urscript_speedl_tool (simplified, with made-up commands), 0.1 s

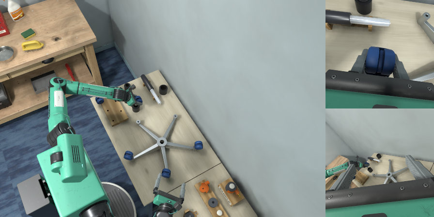R 87 1250 339, 21 23 95, 91 32 -28, 110. L -104 1679 1028, 61 75 26, 39 0 -92, 49. Base. Camera 1781, 3 87 50, 100 -4 0

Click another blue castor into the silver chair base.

right: speedl(in_tool([0.000, 0.000, 0.000, 0.00, 0.00, 0.00]), a=5)
right: rq_move(0)
left: speedl(in_tool([0.123, 0.171, 0.116, -0.06, 0.05, 0.10]), a=5)
left: rq_move(171)
set_base([0.000, 0.000, 0.00])
